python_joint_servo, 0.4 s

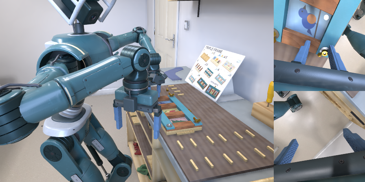R joints 91 86 -75 133 -79 101 -22, 300 -331 194, 0 1 -100, 94 -34 0, 110. L joints 106 59 -121 133 -97 72 10, 326 224 67, 1 1 -100, -88 -47 -1, 44. Torso joints 378. Base. Camera 368 -844 515, -12 92 -36, 99 12 -2
right.servo_j([1.593, 1.505, -1.316, 2.326, -1.373, 1.768, -0.378])
right.gripper.move(0.110)
left.servo_j([1.848, 1.038, -2.115, 2.322, -1.689, 1.261, 0.180])
left.gripper.move(0.044)
torso.move(0.378)
base.move(0.000, 0.000, 0.000)

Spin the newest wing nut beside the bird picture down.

right.servo_j([1.592, 1.505, -1.316, 2.325, -1.374, 1.767, -0.380])
left.servo_j([1.864, 1.184, -2.141, 2.350, -1.710, 1.292, 0.071])
